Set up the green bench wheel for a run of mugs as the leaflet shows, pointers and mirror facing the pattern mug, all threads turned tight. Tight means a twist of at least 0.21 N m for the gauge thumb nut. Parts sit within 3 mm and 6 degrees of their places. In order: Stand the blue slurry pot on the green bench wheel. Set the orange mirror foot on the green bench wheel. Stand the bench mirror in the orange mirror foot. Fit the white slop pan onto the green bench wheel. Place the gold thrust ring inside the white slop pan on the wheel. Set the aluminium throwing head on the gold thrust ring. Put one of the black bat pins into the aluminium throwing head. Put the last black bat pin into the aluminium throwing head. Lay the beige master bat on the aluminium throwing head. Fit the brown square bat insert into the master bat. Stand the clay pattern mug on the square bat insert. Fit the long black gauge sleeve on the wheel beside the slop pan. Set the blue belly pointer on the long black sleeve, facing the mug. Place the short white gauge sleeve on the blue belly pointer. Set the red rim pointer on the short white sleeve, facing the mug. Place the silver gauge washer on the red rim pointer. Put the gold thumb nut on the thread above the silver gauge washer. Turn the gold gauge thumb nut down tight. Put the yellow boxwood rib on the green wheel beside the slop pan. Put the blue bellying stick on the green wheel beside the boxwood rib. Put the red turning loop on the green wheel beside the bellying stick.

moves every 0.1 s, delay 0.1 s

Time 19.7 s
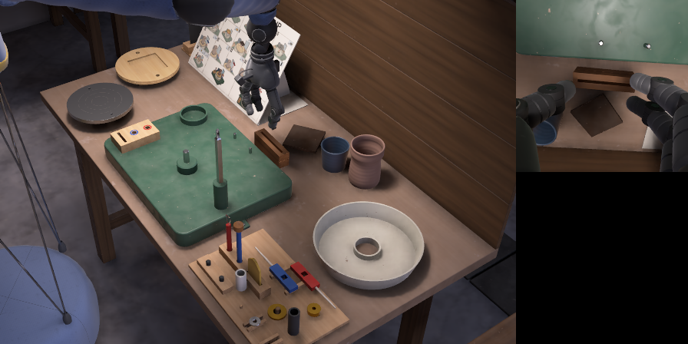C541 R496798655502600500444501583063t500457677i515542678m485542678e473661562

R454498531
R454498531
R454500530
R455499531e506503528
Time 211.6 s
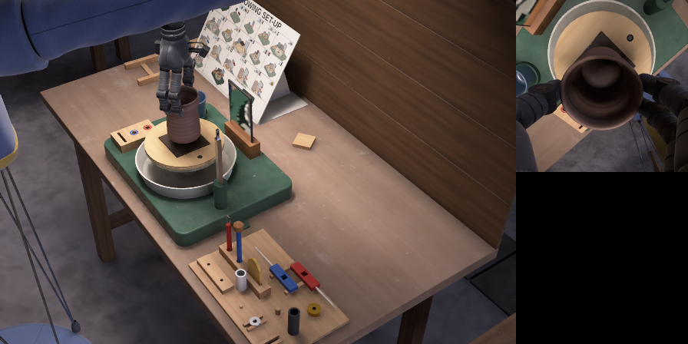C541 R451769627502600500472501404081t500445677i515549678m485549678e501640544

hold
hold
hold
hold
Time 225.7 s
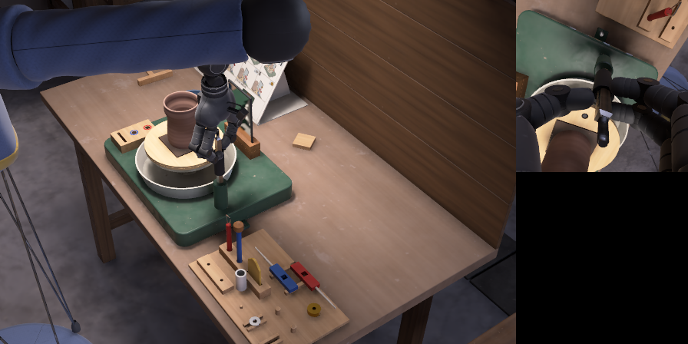C541 R476786590502600501441502419014t500480658i515517660m485517660e505647501

R499512501
R498503500
hold
hold
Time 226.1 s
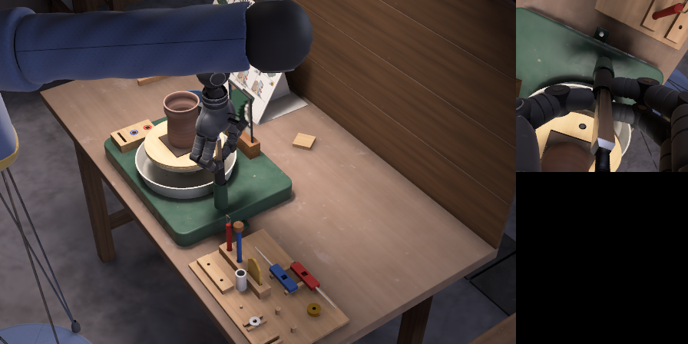C541 R476790590502600501441502419015t500480658i515517660m485517660e505650502

Rt500504499i500497499m500496498
Rt500501499i500499499m500499499
Rt500499500i500501500m500501500
Rt500498500i500502500m500502500
Rt500496500i500504500m500504500
Rt500495501i500505500m500505500
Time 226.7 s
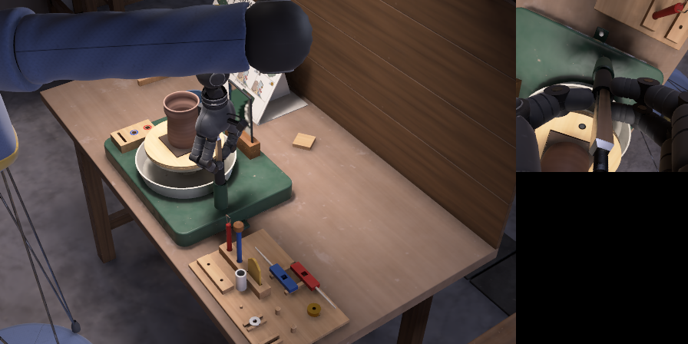C541 R476790590502600502441502419017t500479658i515518660m485518660e505650502

Rt500495500i500506500m500506500
hold
Rt500498500
hold
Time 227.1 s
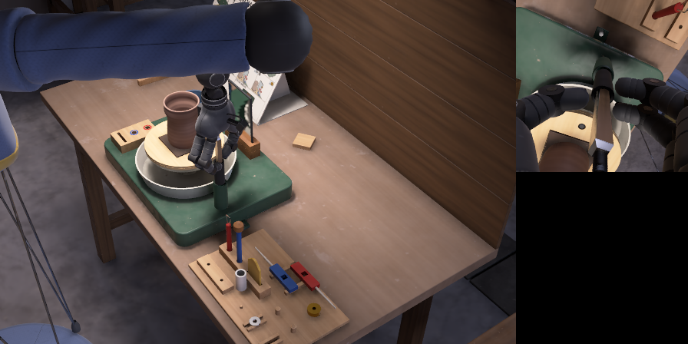C541 R476790590502600502441502419028t500474658i515524660m485524660e505650502

R499496501t500500501e500497498
R499484501e498489497
R499470501e496482493
R498461500e495478488
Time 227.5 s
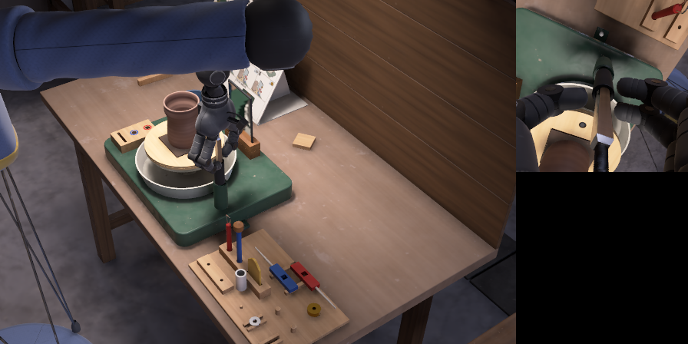C541 R476786590502600502441503419029t500473659i515525660m485525660e504645501

R498456500t500496500i500504500m500504500e494474488
R499455500t500489502i500513504m500513504
R500457499499501500500t500486510i500521517m500520517
R503472494499507500500t500476517i500526517m500526517
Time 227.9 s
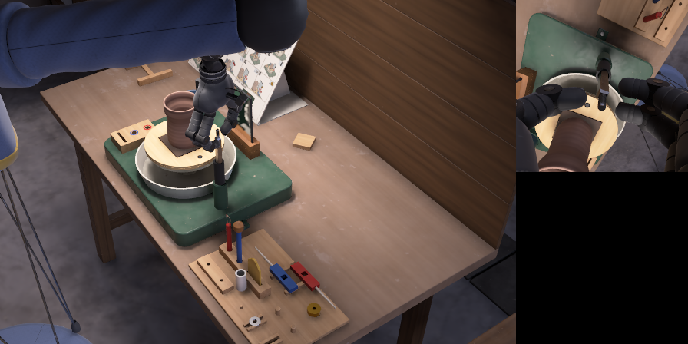C541 R476765590503600502440503420048t500465662i515536665m485536666e501634496

R507488488499513500500t500474515i500521512m500521512
R511499483500516501500i500514504m500515504
R512504481500517501500i500509501m500509501e497508475
R511506481500518500500e497508478
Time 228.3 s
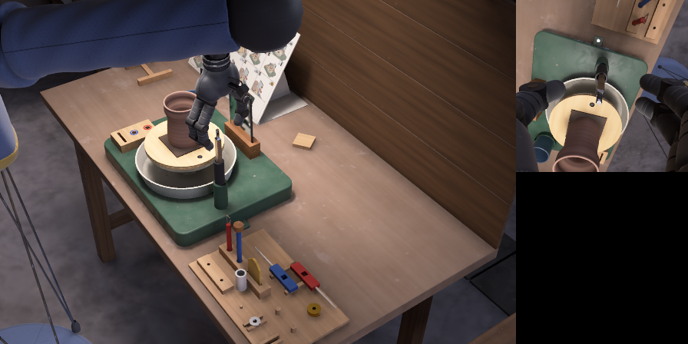C541 R481763583502600501424502435096t500439678i515558678m485558678e500634486

R511505482500519499500t500499499m500502500e496506480
R511505482499519500500e497510478
R511505482499518500500e497511478
R511506482500518500500e496510478
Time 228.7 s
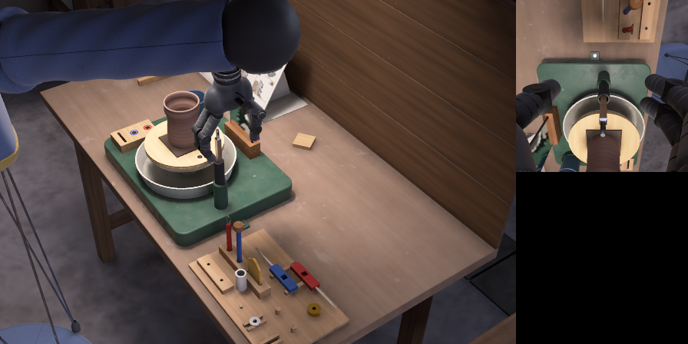C541 R487766575502600501409502459099t500438677i515560678m485560678e499637478

R511506482500518500500e495509478
R511505481500518500500e494509478
R511505481500518500500
R512504481500518499500
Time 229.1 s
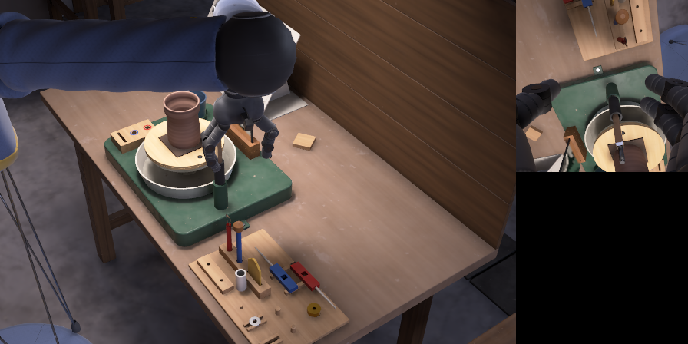C541 R491769568501600501402501482099t500438677i515560678m485560678e496641468

R511505482499518499500
R511506482499518500500
R512506482500518500500
R512505481500518500500e493508481
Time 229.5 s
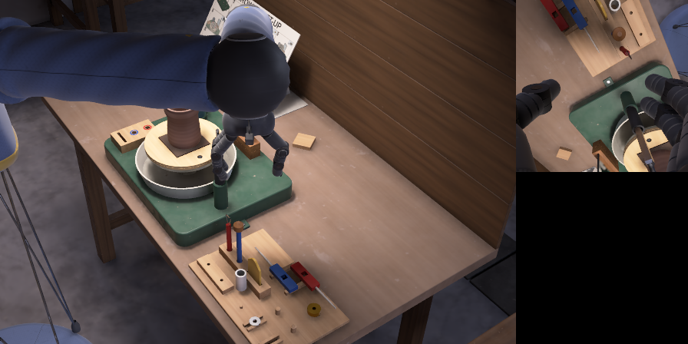C541 R497772560501600500400501509099t500438677i515560678m485560678e494645460

R511505481500518500500e493507482
R511505482500518500500e493508483
R511505482500519499500e492508481
R511505482500518499500
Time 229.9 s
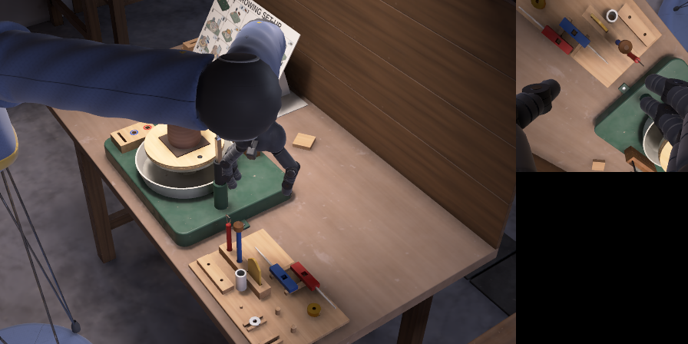C541 R503775551501600500407501536099t500438677i515560678m485560678e491647453

R511505481500518500500
R511505481500518500500
R511505481500518500500
R511507482500518500500
